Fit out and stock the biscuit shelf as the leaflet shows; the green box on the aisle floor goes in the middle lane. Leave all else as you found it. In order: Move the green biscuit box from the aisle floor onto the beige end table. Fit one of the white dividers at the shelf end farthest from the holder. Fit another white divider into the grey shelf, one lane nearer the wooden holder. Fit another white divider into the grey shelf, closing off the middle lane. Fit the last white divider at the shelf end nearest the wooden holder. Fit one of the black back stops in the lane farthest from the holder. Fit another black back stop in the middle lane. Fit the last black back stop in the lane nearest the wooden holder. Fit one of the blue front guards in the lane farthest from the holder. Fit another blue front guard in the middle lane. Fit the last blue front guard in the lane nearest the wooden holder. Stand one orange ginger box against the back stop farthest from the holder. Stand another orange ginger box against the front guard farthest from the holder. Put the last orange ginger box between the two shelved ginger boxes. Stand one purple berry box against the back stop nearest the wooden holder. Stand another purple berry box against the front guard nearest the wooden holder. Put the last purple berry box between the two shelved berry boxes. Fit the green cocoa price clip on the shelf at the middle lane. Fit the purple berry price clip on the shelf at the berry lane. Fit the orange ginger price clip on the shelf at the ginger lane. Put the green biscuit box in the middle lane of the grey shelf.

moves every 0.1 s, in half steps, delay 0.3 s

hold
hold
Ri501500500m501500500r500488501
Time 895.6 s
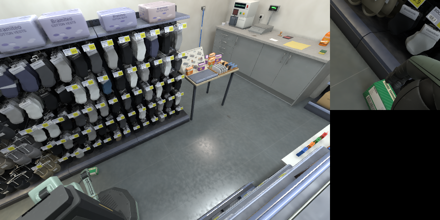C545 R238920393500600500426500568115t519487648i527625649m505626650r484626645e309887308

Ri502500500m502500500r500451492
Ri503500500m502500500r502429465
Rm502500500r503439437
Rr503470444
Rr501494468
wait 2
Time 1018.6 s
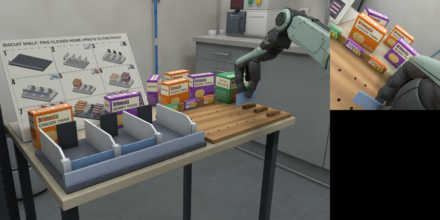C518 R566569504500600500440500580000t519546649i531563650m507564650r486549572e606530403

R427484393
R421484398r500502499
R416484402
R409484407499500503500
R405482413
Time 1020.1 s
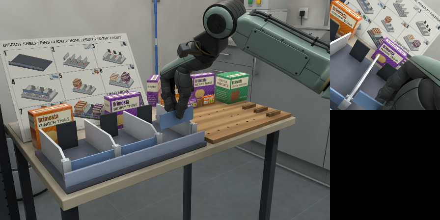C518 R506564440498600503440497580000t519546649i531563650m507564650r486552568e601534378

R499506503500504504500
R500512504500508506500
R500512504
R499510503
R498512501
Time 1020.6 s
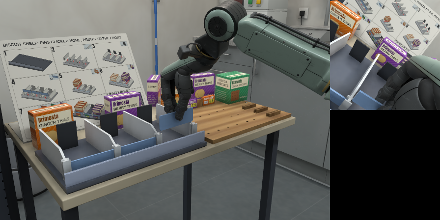C518 R506565440496600502442496581000t519546649i531563650m507564650r486552568e602534377

R500516500
R500524500
R500530500
R500532500
R500532500
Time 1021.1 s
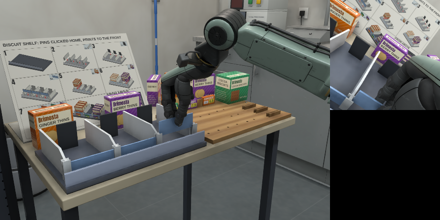C518 R506569440495600503443495582000t519546649i531563650m507564650r486552568e603534377

R500526500
R500520500
R500514500
R500508500
hold
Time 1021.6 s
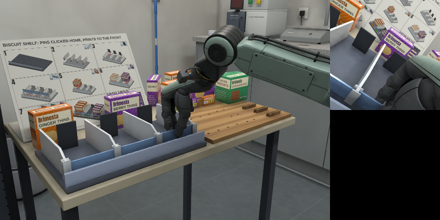C518 R506577440495600503443495582000t519546649i531562650m507563650r486552568e604534376

hold
Rt501508497i499496498m500497498
R500502500t500501500i500501500m500500501
Rt500499500m500501500
Ri500501500
Rt500499500i500501500m500501499
Ri500501500m500502500
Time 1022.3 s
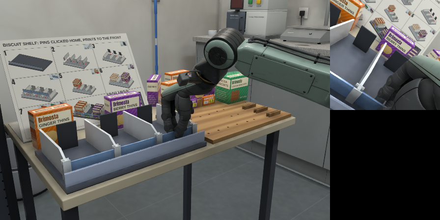C518 R506578440495600503443495582000t519545649i531563650m508564650r486552568e605534376

Rt500495500i500505500m500506500r500500501
R500490500t501494500i500508500m500507500r500498505
R500470500t501495500r500497508
R500442500t501500500i500503500m500501500r500497508
R500410500t500498500i500503500m501502500r500499506
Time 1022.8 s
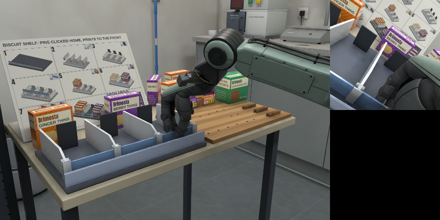C518 R506578440495600503443495582007t519542649i531566650m508568650r486552568e605534376

R500402500t500495500i500506500m501505500r500499504
R500422500t500491500i500509500m500509500
R500452500t500489500i500511500m500511500
Rt500489500i500511500m500512500r500500501
Rt500489500i500511500m500512500
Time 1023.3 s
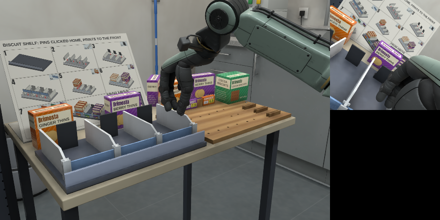C518 R506558440495600503443494582020t520536649i531575650m508575650r486548578e601534377

R500500500t500492500i500508500
hold
hold
B506500494
B518500482
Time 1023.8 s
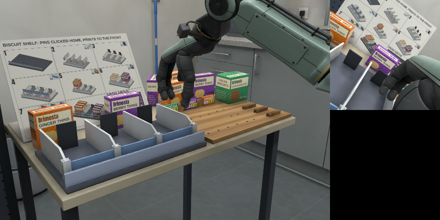C518 R506554440495600503443495582051t519521649i531591650m508591650r486548580e599534379

B531499468
R497504510 B542498457
R500504511 B548498451
R502502506498500501500 B550498451
B546498454
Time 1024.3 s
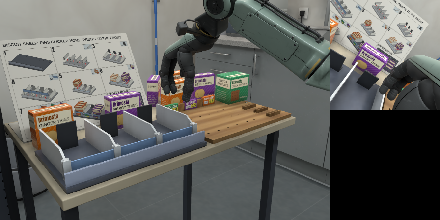C518 R508554456495600504449494586053t519520649i531592650m508592650r486548580e597534386

R501498497 B538499462
B526499474
B512500487
R499496492
hold
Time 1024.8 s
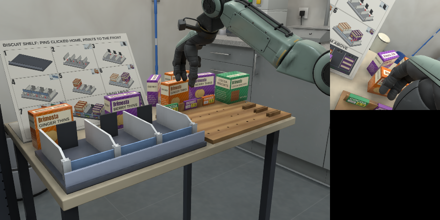C518 R516555497496600503464496593053t519520649i531592650m508592650r486548580e592534413

hold
hold
hold
hold
hold
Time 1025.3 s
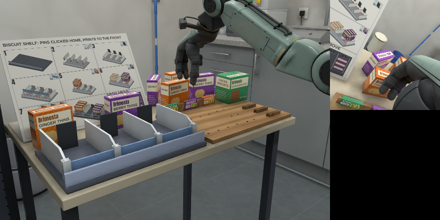C518 R517554498496600504465495594053t519520649i531592650m508592650r486548580e592534416

R488490492500498500500
R473486485
R439492471499494498500
R407498455499488498500
R390502445499486498500
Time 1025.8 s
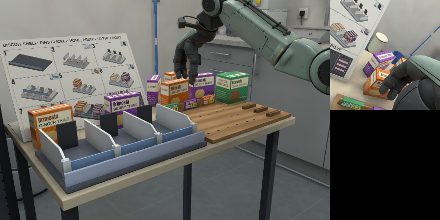C518 R516553497496600504464495593053t519520649i531592650m508592650r486548580e592534416

R386504440497486499500
R386502440497486499500
R384502441498486501500
R384502441500486500500
R384504441500486500500
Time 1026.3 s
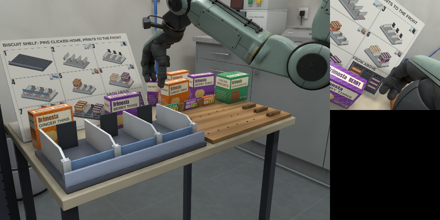C518 R489553484498600502454497589053t519520649i531592650m508592650r486548580e579531419

R384504441498486501500
R384502441498486501500
R384502441498486501500
R386502440498486501500
R392504444498488501500
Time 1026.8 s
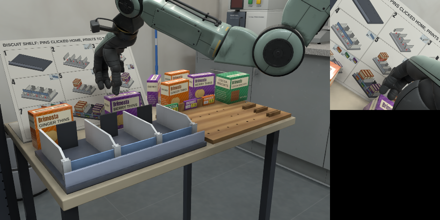C518 R457554467499600501443498582053t519520649i531592650m508592650r486548580e559524420

R398506450498488501500
R425512463499490503500
R454516477499494503500
R479514491
R493504499
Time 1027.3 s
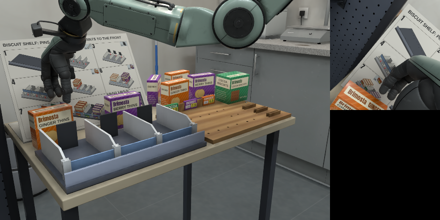C518 R428556452501600500434500575053t519520649i531592650m508592650r486548580e537509418

hold
hold
R500526504
R500548504t500504500i500497500m500498500
R501544504t500507500i500494500m500495500
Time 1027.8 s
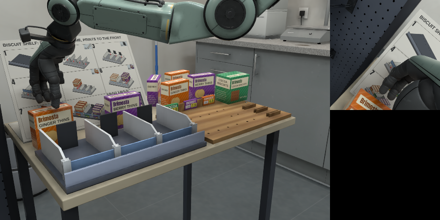C518 R423558450500600500432500574053t519520649i531592650m508592650r486548580e532505417

R501526502t500510500i500491500m500492500
Rt500505500i500494500m500490500
Rt500505500i500494500m500495500
R500500500t500500499i500498500m501500500
R500500500t500506498i500497499m500499499r500500499
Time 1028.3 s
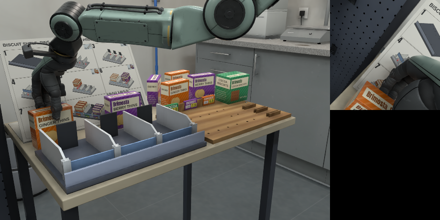C518 R423567450500600500433500574039t520527649i531585650m508586650r486548580e532505417

Rt501512497i499495498m500496498r500500497
Rt501516497i499493498m499494498r500500496
R500496500t501514497
R500480500r500500496
R501456497m500494498
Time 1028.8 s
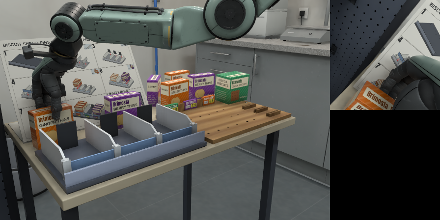C518 R423567450500600500433500574035t519529648i531583650m508583649r486548578e532505417

R508422493500502500500i499493499r500500497
R515396483t501512498r500501497
R532398466500504500500
R548414447500508500500r500501497
R562450430501510497500
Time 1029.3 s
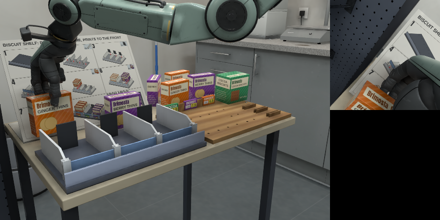C518 R424554449499600500433500574034t519530648i531583650m508583649r486548573e533506417

R571484420501510497500r500501497
R558514436499508498500
R532528466
R512524487499502496500r500502499
R503512497
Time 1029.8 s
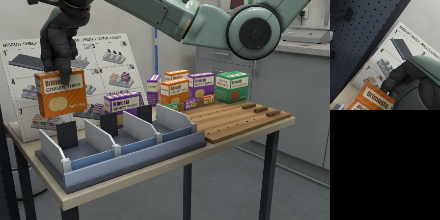C518 R439540433498600501439498579034t519530648i530583650m508583649r486550569e541513409

hold
hold
hold
hold
R500516500499500503500
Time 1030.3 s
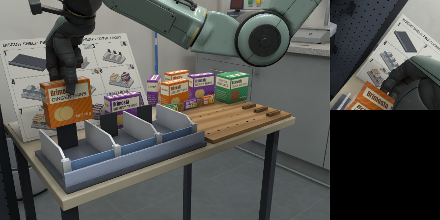C518 R442544430500600500440500580034t519530648i530583650m508583649r486552567e545516407

R500536500498502505500
R503560501
R501576502
R501568502
R501546502
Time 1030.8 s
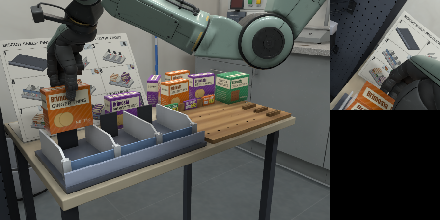C518 R442549430498600499441499580034t519530648i530583650m508583649r486552567e546517407

R500528500
R502518499t501509498i500494499m500496499
R500506500t500503500i500498500m500499500
R500498500t500499500i500501500m500501500
hold
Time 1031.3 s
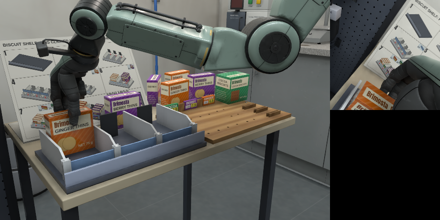C518 R442563430498600499441499581034t519530648i530583650m508583649r486552567e550519407

Ri500501500m500501500
Rt500500499i500501500m500501500
Rt500498500i500503500m500503500
Rt500493500i500508500m500507500r500498503
R500492500t500491500i500508499m500508500r500497507
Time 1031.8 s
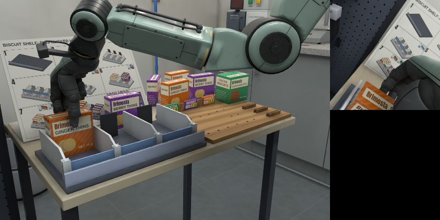C518 R442564430498600499441499581038t519527649i531584650m508585650r486552567e550520407

R500476500t501494500m500505500r500497508
R506452509i500502500r500498508
R520428522r500499506
R537426545500498500500t500501500i500499500
R559448571
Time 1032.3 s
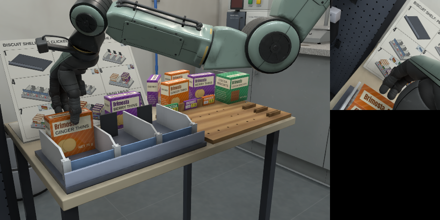C518 R442560430497600499441499580054t519519648i531593650m508593650r486549574e549519407

R574476589
R580498597499498498500
R577508601r500500501
R571510603501498497500
R567510604
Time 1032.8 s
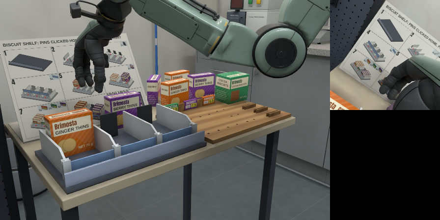C518 R456546447497600499440499580053t520520648i531592650m508593650r486548579e556523412

R562512607502498499500
R559512610
R553510612502498499500
R548510614
R544510616502498499500
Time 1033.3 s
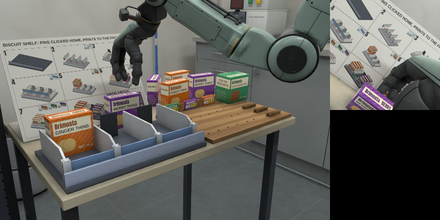C518 R475549476498600499438500578053t520520648i531592650m508593650r486548580e568527421

R544510616
R544512616
R542510617502498499500
R544510616
R544510616
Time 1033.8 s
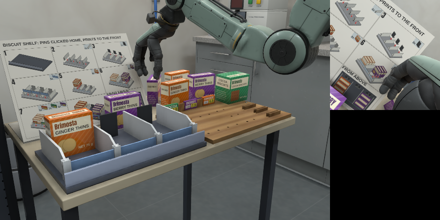C518 R488552508499600499436500577053t520520648i531592650m508593650r486548580e571526433

R542510617502498499500
R542508617
R542510617
R541510613503498501500
R538508606
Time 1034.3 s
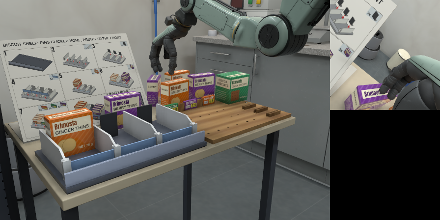C518 R500555541500600499434500576053t520520648i531592650m508593650r486548580e571518450

R534506592
R525504568502500499500
R513504542
R503502518
hold
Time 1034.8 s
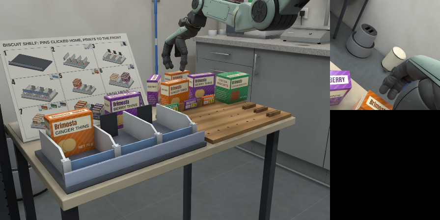C518 R511558569500600499434500575053t520520648i531592650m508593650r486548580e572505471

hold
hold
hold
hold
hold
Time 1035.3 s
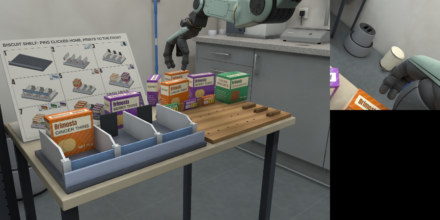C518 R512558573500600500434500575053t520520648i531592650m508593650r486548580e572500475

R499524496
R500544496t500501500i500499500m500498500
R501542497t500505500i500495500m500495500
R500526500500500500500t500508500i500492500m500492500
Rt500511500i500490500m500490500
R500502500t500501500i499500500m500499500
